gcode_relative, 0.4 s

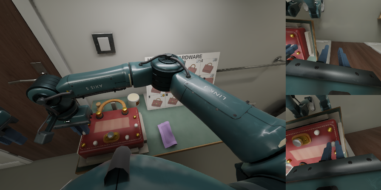R 336 179 115, 0 0 -100, -1 100 0, 14. L 306 350 173, 0 1 -100, 16 99 1, 30. Base. Head -10 43. Camera 111 -14 482, 72 -13 -68, -18 -98 0

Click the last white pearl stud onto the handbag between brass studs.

T1 G91 G1 X0.0 Y0.5 Z-14.0 A0.0 B0.0 C0.0 S0.0
